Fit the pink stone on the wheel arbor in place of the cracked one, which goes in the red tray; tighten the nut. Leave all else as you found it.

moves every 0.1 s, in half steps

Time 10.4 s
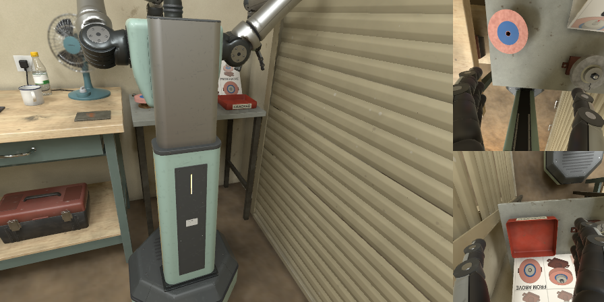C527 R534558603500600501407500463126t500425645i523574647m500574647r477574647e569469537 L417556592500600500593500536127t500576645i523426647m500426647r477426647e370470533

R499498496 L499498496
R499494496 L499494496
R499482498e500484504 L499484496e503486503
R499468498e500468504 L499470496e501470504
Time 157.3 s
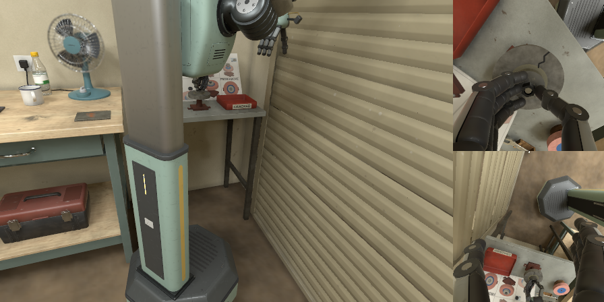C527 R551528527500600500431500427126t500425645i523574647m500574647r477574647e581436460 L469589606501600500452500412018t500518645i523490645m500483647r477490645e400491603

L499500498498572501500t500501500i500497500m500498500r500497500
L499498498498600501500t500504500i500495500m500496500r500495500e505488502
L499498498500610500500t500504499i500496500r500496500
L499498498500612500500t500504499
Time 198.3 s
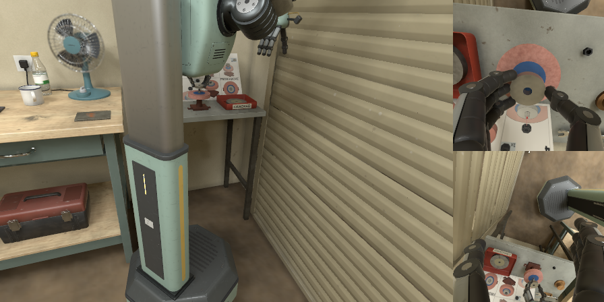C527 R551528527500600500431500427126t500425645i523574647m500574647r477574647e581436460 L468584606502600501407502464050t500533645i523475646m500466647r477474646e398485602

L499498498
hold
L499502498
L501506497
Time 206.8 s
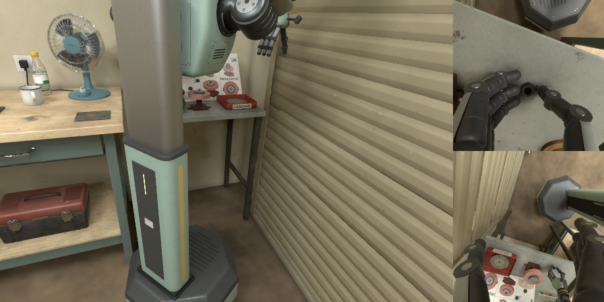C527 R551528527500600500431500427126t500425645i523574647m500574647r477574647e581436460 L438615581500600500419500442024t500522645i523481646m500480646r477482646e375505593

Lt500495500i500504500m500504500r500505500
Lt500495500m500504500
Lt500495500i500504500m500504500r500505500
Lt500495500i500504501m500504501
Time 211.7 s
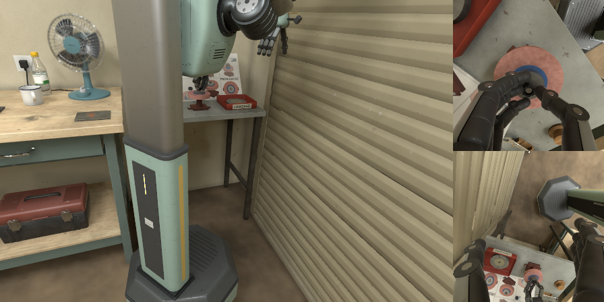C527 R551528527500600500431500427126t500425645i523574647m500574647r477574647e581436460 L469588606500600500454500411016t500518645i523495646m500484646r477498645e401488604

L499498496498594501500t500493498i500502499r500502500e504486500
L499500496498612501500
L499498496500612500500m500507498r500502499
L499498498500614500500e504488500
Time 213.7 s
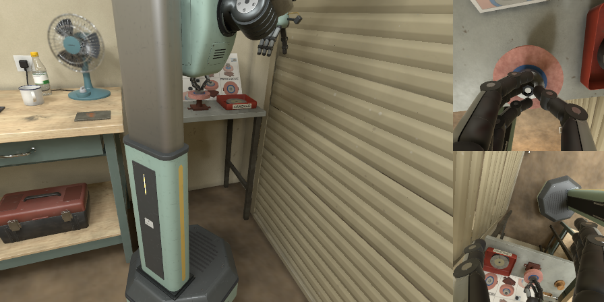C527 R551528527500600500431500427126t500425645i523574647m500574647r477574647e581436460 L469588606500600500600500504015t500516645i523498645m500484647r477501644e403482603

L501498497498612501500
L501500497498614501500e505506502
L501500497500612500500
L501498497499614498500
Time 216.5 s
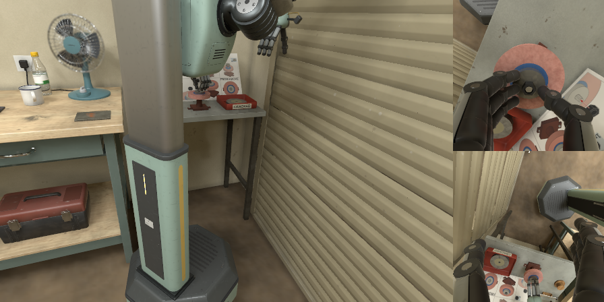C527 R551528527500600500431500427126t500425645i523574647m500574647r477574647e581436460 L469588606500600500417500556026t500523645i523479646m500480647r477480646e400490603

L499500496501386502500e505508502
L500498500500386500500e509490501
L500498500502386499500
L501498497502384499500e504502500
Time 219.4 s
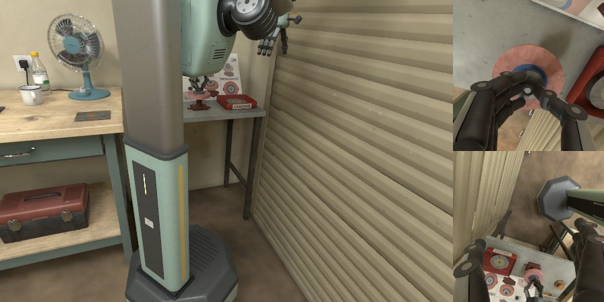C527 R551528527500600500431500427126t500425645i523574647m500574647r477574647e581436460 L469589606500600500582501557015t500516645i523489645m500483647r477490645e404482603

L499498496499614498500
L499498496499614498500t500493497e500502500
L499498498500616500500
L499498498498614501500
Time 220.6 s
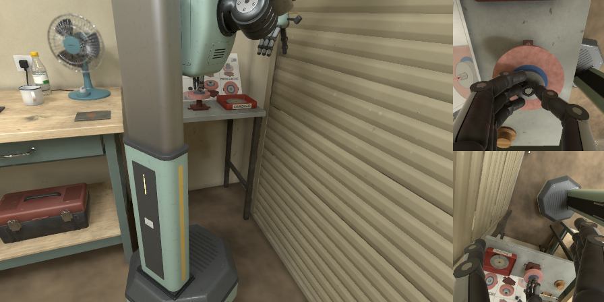C527 R551528527500600500431500427126t500425645i523574647m500574647r477574647e581436460 L469589606500600500527500404018t500518645i523488645m500482648r477489645e404480603

L499498498501408502500t500503500i500496500m500497500r500496500
L499498498502388499500t500504500i500496500m500496500r500496500
L499500496502384499500e496512501
L499498496502384499500i500497501r500496501
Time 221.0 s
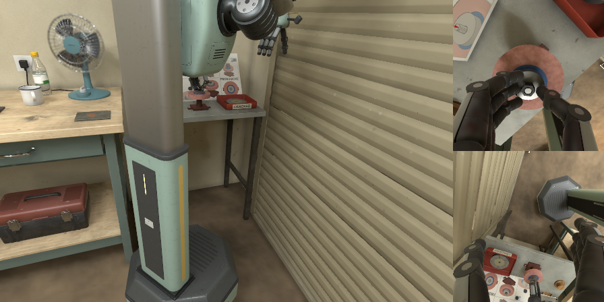C527 R551528527500600500431500427126t500425645i523574647m500574647r477574647e581436460 L469589606500600500581500442024t500521645i523484645m500479648r477485645e404483603

L499498498500384500500i500497501m500500499r500496501
L499498498500384500500i500497501r500496501
L499498498503386501500e501510502
L499498498503386501500i500498501r500498501
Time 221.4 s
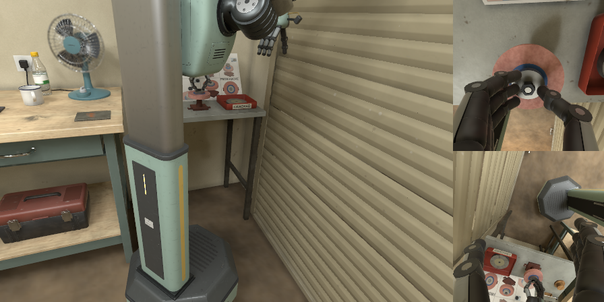C527 R551528527500600500431500427126t500425645i523574647m500574647r477574647e581436460 L469589606500600499597500525026t500522645i523481646m500479647r477481646e402486603

L499498498503384501500
L499500498500384500500e503512501
L499500498502384499500
L499498498502386499500
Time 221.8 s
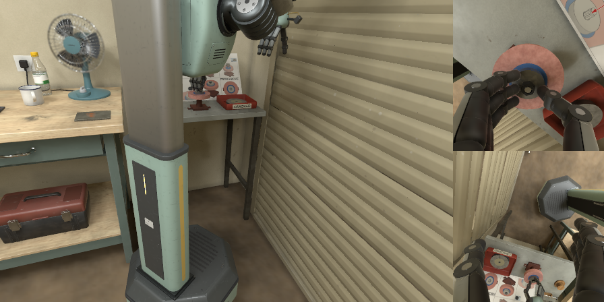C527 R551528527500600500431500427126t500425645i523574647m500574647r477574647e581436460 L469589606500600500533500594026t500522645i523480647m500479647r477479647e401488604

L499498496500384500500e498510501
L499498498500384500500
L499500498503386501500
L499498498503384501500
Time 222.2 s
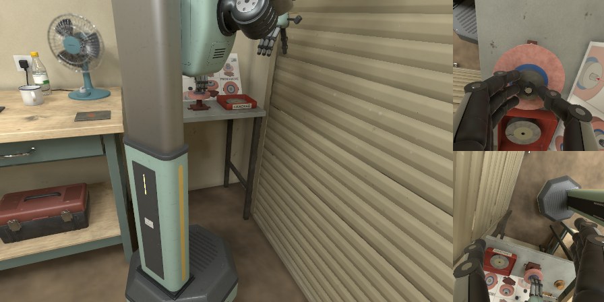C527 R551528527500600500431500427126t500425645i523574647m500574647r477574647e581436460 L469589606500600500449500586026t500522645i523480647m500479647r477479647e400491604

L500498496502386499500m500501500e504490500
L499498498502384499500
L499496498500386500500e504498500
L499498498500384500500
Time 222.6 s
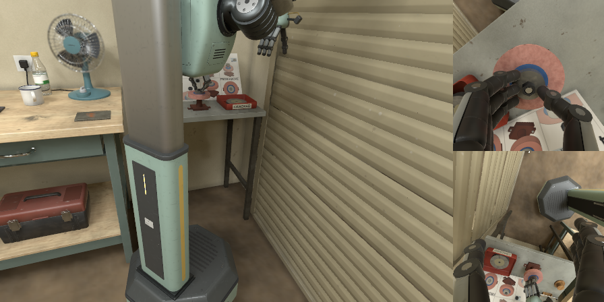C527 R551528527500600500431500427126t500425645i523574647m500574647r477574647e581436460 L468589606500600500401500516025t500522645i523480647m500480647r477479647e400490604

L501498497502386499500e504502500
L499500498503384501500e507492501
L499498498503394501500t500498500i500502500m500502500r500502500
L501498497500436500500t500495500i500505500m500505500r500505500
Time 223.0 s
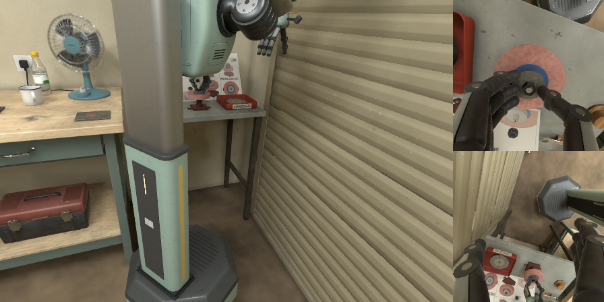C527 R551528527500600500431500427126t500425645i523574647m500574647r477574647e581436460 L469589606500600500417500444025t500522645i523480647m500480647r477479647e401490604

Lt500495500i500505500m500505500r500505500
L499498498t500495500i500505500m500505500r500505500
Lt500496498i500502499m500502499r500502499
Lt500488495i500505498m500506498r500505498
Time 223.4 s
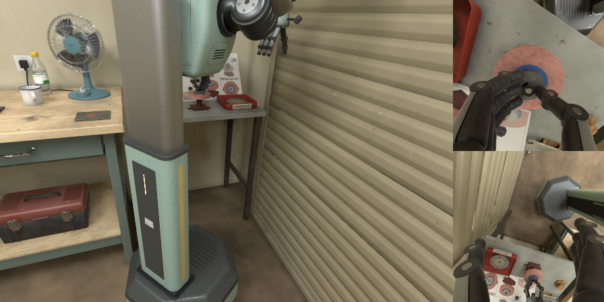C527 R551528527500600500431500427126t500425645i523574647m500574647r477574647e581436460 L469589606500600500428499430017t500518645i523485647m500484647r477485647e401491604

Lt500483492i500507497m500510496r500507497
L499498498502508499500t500485494m500509497r500505498
L500496500500548500500i500504498m500511496r500504498e509488501
L503496501500592500500i500502500r500502500
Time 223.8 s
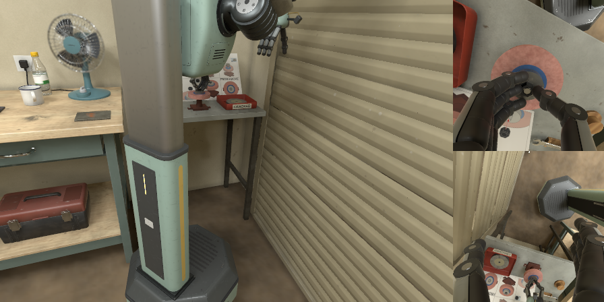C527 R550528527500600500431500427126t500425645i523574647m500574647r477574647e581436460 L468589606499600500419499442015t500515644i523492644m500483647r477491644e401490604

L503498501499612498500t500489495
L503498501499616498500t500489496i500500501r500500501e506488500
L504496500500616500500t500490496
L504496499498618501500t500491497i500499501m500510497r500499501
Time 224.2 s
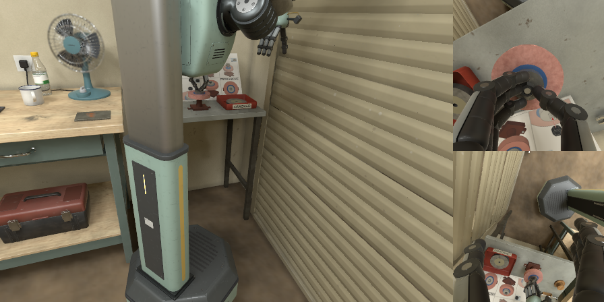C527 R550528527500600500431500427126t500425645i523574647m500574647r477574647e581436460 L468589606500600500403500523015t500515644i523492644m500483647r477492644e401487604

L504498499498616501500t500492497i500498500r500498500e509486501
L504498499499616498500t500493497i500498500m500509497r500498500
L503496497499616498500m500508497
L503496497498618501500t500493498m500508498e513484501
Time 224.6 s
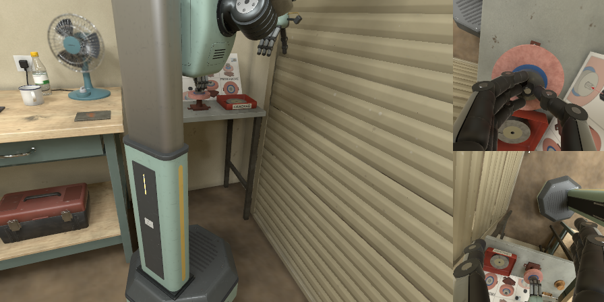C527 R550528527500600500431500427126t500425645i523574647m500574647r477574647e581436460 L468589606500600500455500589015t500516644i523490645m500483647r477490645e402485603

L503498497498618501500t500492497
L503498497500616500500t500491497m500509497
L502498495499616498500i500501500r500501500
L500498496497616499500t500492497e504500500
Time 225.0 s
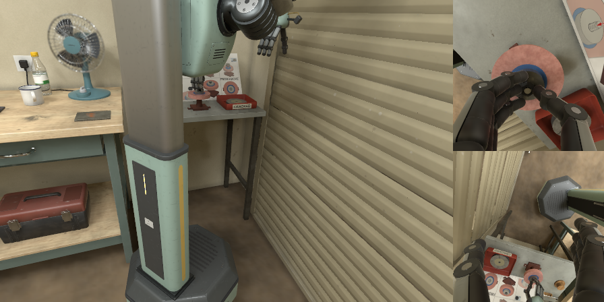C527 R551528527500600500431500427126t500425645i523574647m500574647r477574647e581436460 L468589606500600500540500592015t500515644i523490645m500483647r477490645e403483603

L500498496498616501500
L500498496500618500500t500493497
L500498496500616500500t500493498i500499501r500499501e503504501
L499498496498616501500t500494498m500508498
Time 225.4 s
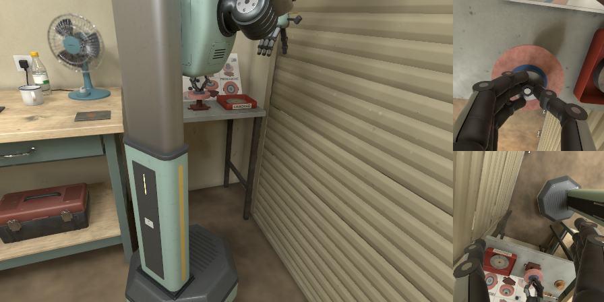C527 R551528527500600500431500427126t500425645i523574647m500574647r477574647e581436460 L469589606499600500596500528015t500515644i523491645m500483647r477490645e404482603

L499498496498616501500m500509497
L499498496497614499500t500497499i500498500m500507498r500498500
L499498496497614499500t500498499m500506498e496510501
L499498498500616500500
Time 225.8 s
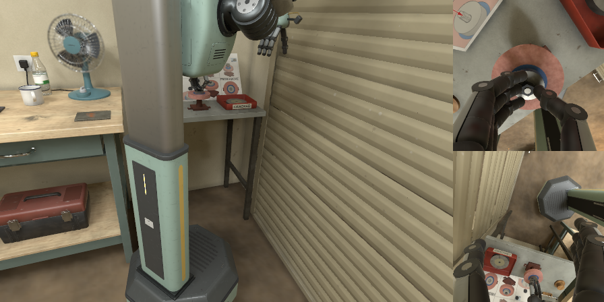C527 R551528527500600500431500427126t500425645i523574647m500574647r477574647e581436460 L469589606499600499589500454016t500516645i523489645m500483647r477489645e404483603

L499498498500616500500t500495498m500508497
L499498498500608500500t500495499i500501500m500506498r500501500
L499498498499564498500t500498500m500502500
Lt500501500i500499500m500499500r500499500
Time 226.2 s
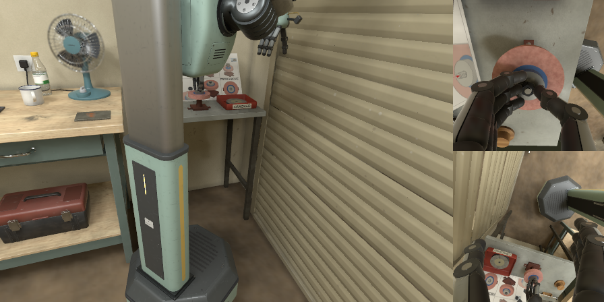C527 R551528527500600500431500427126t500425645i523574647m500574647r477574647e581436460 L469589606500600500527500404016t500517645i523489645m500483647r477488645e404482603

Lm500499500
L499498498501490502500i500498500m500499500r500498500
L499498498501454502500t500501500i500498500m500498500r500498500
L499500498500416500500t500503500i500496500m500496500r500496500e503506501
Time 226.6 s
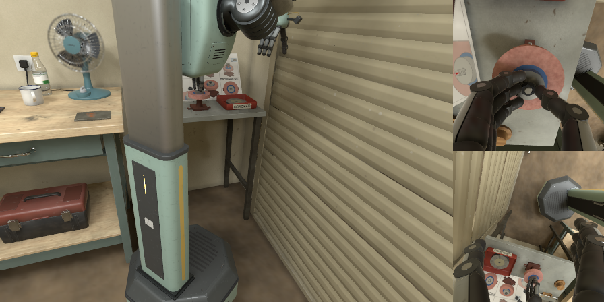C527 R551528527500600500431500427126t500425645i523574647m500574647r477574647e581436460 L469589606499600500540500408019t500518645i523487645m500482647r477487645e404482603

L499500498502400499500t500505500i500496500r500496500
L499498498502396499500
L499498496502396499500
L499500498503396501500t500501499i500498500r500499500
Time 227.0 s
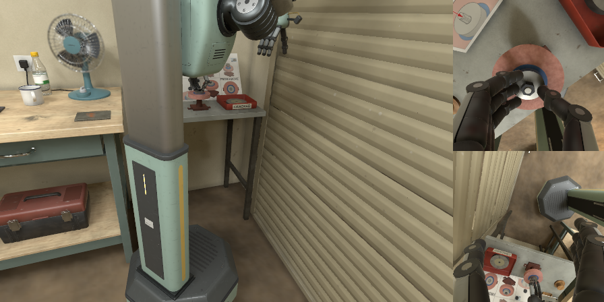C527 R551528527500600500431500427126t500425645i523574647m500574647r477574647e581436460 L469589606500600500592500462027t500523645i523483645m500478647r477483645e403485603

L499500498500396500500i500497501m500501500r500498501e503508501
L499498498500396500500m500501499r500498501
L499498498503398501500
L499500498503396501500r500499500
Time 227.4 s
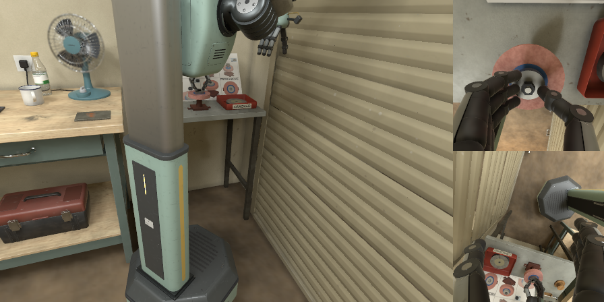C527 R551528527500600500431500427126t500425645i523574647m500574647r477574647e581436460 L469589606499600500592501539026t500523644i523481646m500479647r477481646e402487604

L499498498502398499500i500499500r500499500e498510501
L499498498502396499500r500499500
L499498498502398499500
L499498498500398500500e504508500
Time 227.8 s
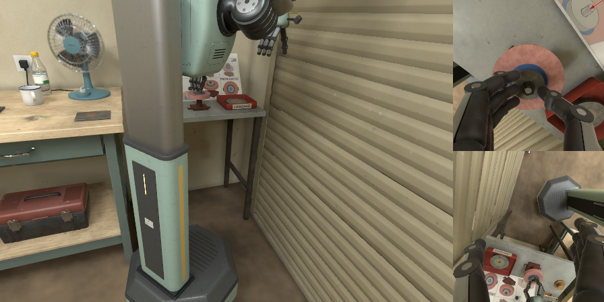C527 R551528527500600500431500427126t500425645i523574647m500574647r477574647e581436460 L469589606500600500548500588026t500523644i523480646m500479646r477480646e401490604

L499498498500396500500
L501498497503404501500i500501500m500501500r500501500
L499500496501442502500t500497500i500504500m500504500r500504500
L499500496500482500500
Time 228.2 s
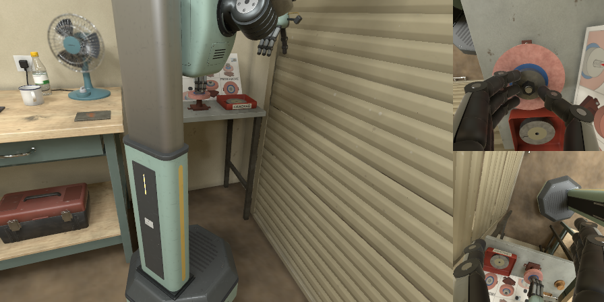C527 R551528527500600500431500427126t500425645i523574647m500574647r477574647e581436460 L469589606499600500476500597024t500522644i523481646m500481646r477481646e401491604

L499498498t500497500i500504500m500504500r500504500
Lt500497500i500504500m500504500r500504500
Lt500497500
Lt500497501m500499500
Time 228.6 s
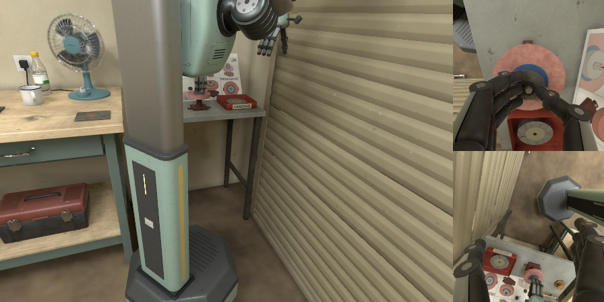C527 R551528527500600500431500427126t500425645i523574647m500574647r477574647e581436460 L469589606500600500475500597018t500519644i523486646m500484647r477486646e400491604

L499498498500508500500t500497499i500502499m500503499r500502499
L499498498500544500500t500488495i500506498m500508497r500506498
L501500497500582500500t500481491i500510496m500513495r500510496e507488501
L501498497498602501500t500484492i500507497r500507497
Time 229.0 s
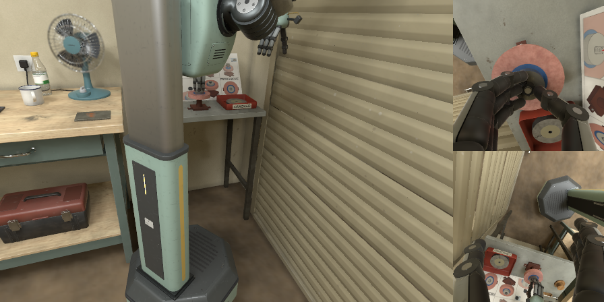C527 R551528527500600500431500427126t500425645i523574647m500574647r477574647e581436460 L469589606500600500498500600015t500516644i523490645m500484647r477490645e401490604

L500498496498604501500t500486494i500504499m500513496r500504499
L500498494497604499500t500488495
L498498494499606498500t500490496i500500501r500500501e502488499
L499498496500602500500
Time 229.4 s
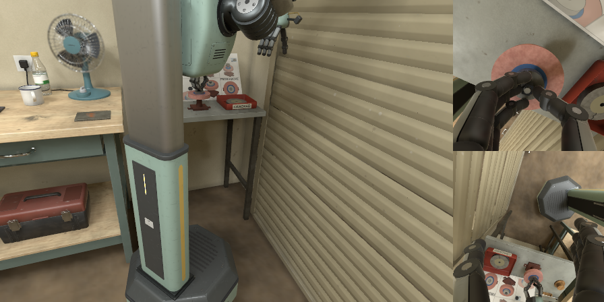C527 R551528527500600500431500427126t500425645i523574647m500574647r477574647e581436460 L469589606500600500576500565014t500515643i523495644m500483647r477495643e401488604

L499498496500602500500t500491497m500513496
L499498496498604501500t500492497i500499500m500512496r500499500e509488501
L497498499498602501500t500493498m500510497r500499501
L499498498499604498500t500493498i500498501m500511497r500498501
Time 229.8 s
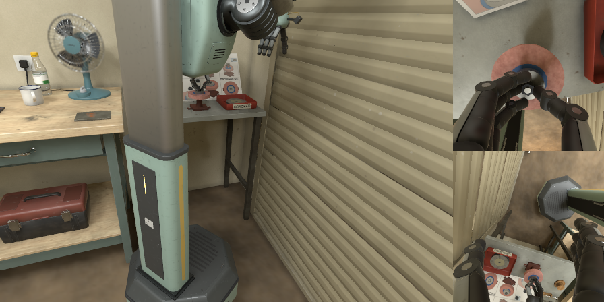C527 R551528527500600500431500427126t500425645i523574647m500574647r477574647e581436460 L469589606499600500600501493015t500516644i523494644m500483647r477494644e403486604

L499498498499604498500t500494498m500509497e508488499
L499498498500604500500
L500498500500606500500t500495499i500499501m500508498r500499501
L500498500498604501500t500496499i500498501r500498501
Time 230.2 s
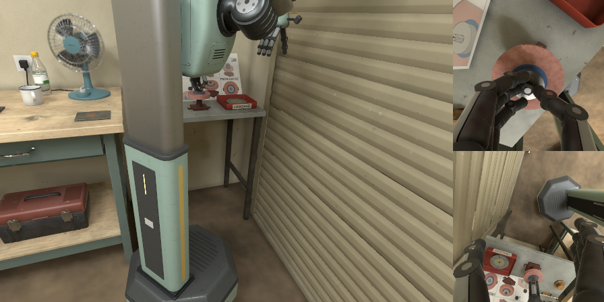C527 R551528527500600500431500427126t500425645i523574647m500574647r477574647e581436460 L469589606499600500566501425016t500516644i523493645m500483647r477493645e404483603

L499500498498598501500t500497499i500499500m500506498r500499500e511486500
L497500497498560501500t500498499i500500499m500502499r500500499
Lt500499499m500499500
Lt500500499m500499500
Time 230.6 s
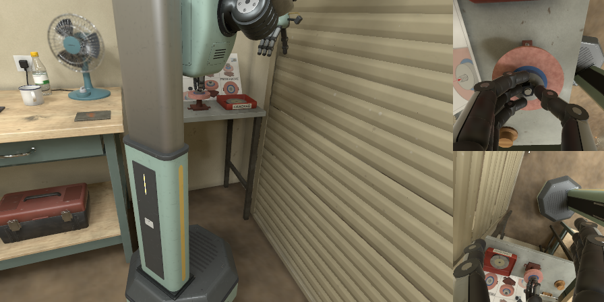C527 R551528527500600500431500427126t500425645i523574647m500574647r477574647e581436460 L469589606499600500524500403017t500517645i523492644m500483647r477492645e405481603

Li500499500m500499499r500499500
Lt500501500i500498501m500498500r500498501
Lt500503500i500496501m500496500r500496501
Lt500507500i500490501m500494500r500490501
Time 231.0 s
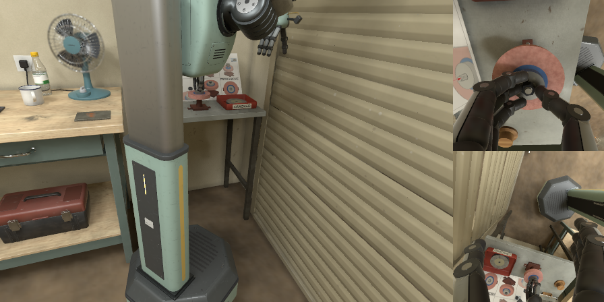C527 R551528527500600500431500427126t500425645i523574647m500574647r477574647e581436460 L469589606499600500525500403021t500519644i523491645m500481647r477491645e405481603

Lt500510500i500487501m500493500r500487501
Lt500507500i500489501r500489501
Lt500502501i500493501m500498500r500493501
hold
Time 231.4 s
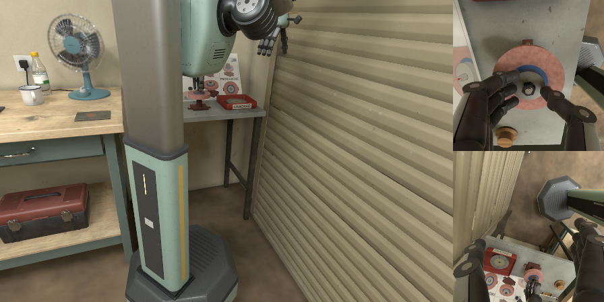C527 R551528527500600500431500427126t500425645i523574647m500574647r477574647e581436460 L469589606499600500525500403035t500527645i523478646m500475647r477478646e405481603

Lt500499500
Li500499500r500499500
L499496498
L499490498
L499482498501500497500
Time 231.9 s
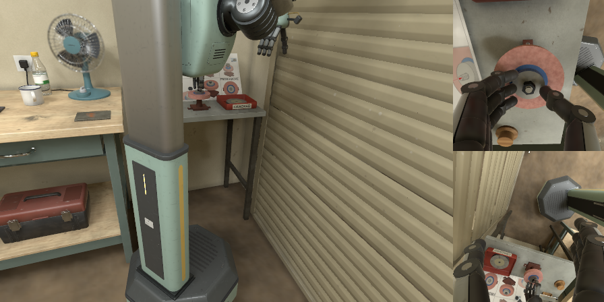C527 R551528527500600500431500427126t500425645i523574647m500574647r477574647e581436460 L469588606499600500525500403034t500526645i523476646m500475647r477476647e404481603

L499472496m500501499
L499468496
L501468497m500501500
L501476497
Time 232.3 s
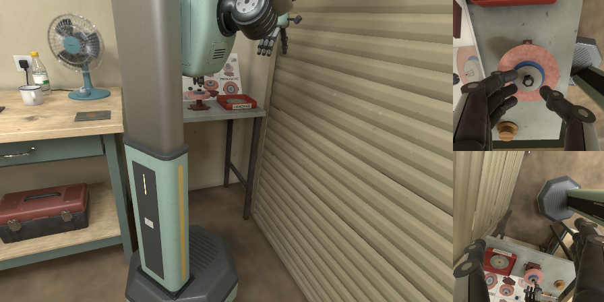C527 R551528527500600500431500427126t500425645i523574647m500574647r477574647e581436460 L469582606500600500525500403032t500526645i523476646m500476646r477476647e402478602

L499486498
L499494498
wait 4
L499500496
hold
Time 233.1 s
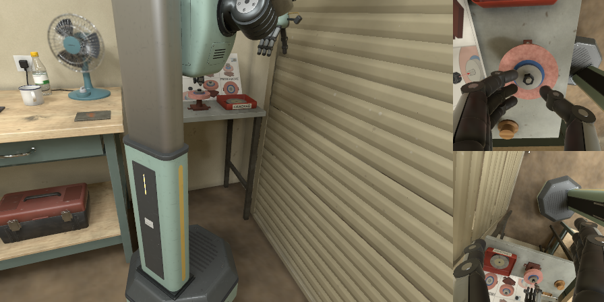C527 R551528527500600500431500427126t500425645i523574647m500574647r477574647e581436460 L469581606500600500525500403032t500526645i523476646m500476647r477476647e402478602

hold
hold
L486500503500492500500m500501500
L470502512500482500500t500496499i500502499m500503499r500502499
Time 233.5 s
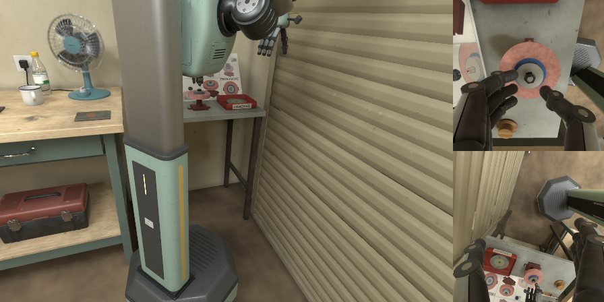C527 R551528527500600500431500427126t500425645i523574647m500574647r477574647e581436460 L467581606500600500527500404032t500526645i523476646m500476647r477476647e401478602

L456506520500468500500t500499500i500501500m500502500r500501500
L443510525500456500500t500498500m500501500r500501500
L433516531500440500500t500494499i500503500m500503500r500503500
L430518535500428500500t500499500i500500501m500501500r500500501e448518482
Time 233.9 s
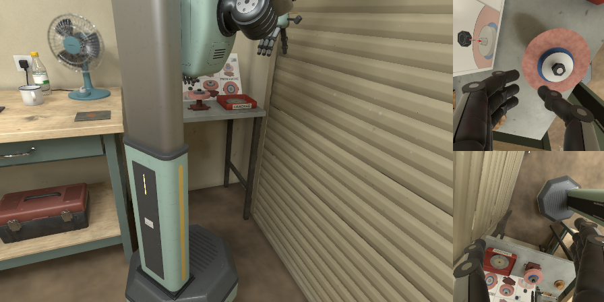C527 R551528527500600500431500427126t500425645i523574647m500574647r477574647e581436460 L454584613500600499563499422025t500522644i523479646m500479646r477479646e390482599

L429518533498418501500m500499500
L427516534499412503500t500502501i500499500r500499500
L429518533499408503500m500499500
L433518531501408502500
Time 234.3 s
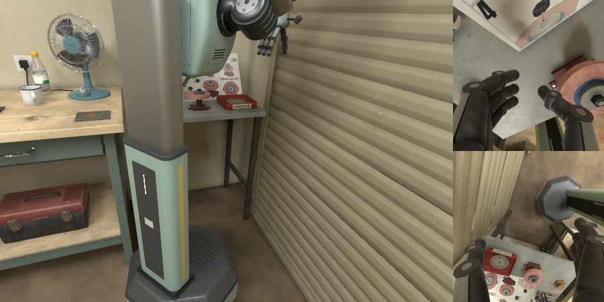C527 R551528527500600500431500427126t500425645i523574647m500574647r477574647e581436460 L440588620500600498595499470028t500523645i523478647m500478646r477478647e378487594

L437516530501410502500
L437516530499410503500e474514484
L437516530499410503500e477510486
L438514529501410502500e479512485
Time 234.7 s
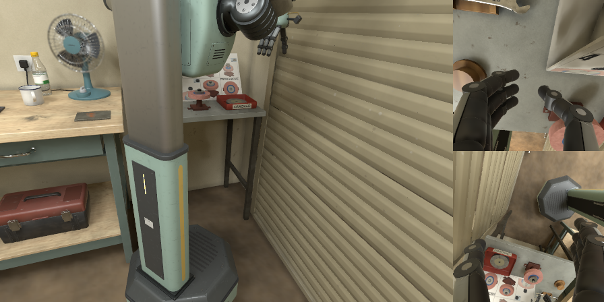C527 R550528527500600500431500427126t500425645i523574647m500574647r477574647e581436460 L425592628501600497589500545028t500523645i523478646m500478646r477478646e371491590

L436516528500408504500
L435516531500408504500
L433516531500410504500
L435516531499414503500
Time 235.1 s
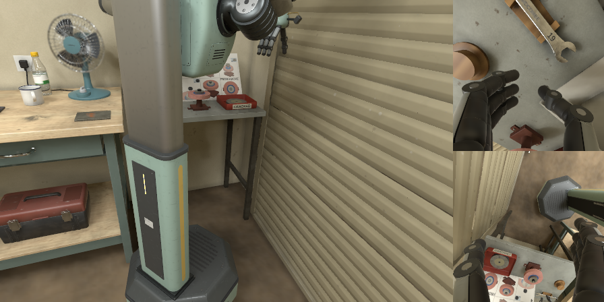C527 R550528527500600500431500427126t500425645i523574647m500574647r477574647e581436460 L410596636501600496540503591028t500524645i523478646m500478646r477478646e367494587

L437516530499422503500
L438514527500430504500
L441512526501438504500
L448510525501448502500
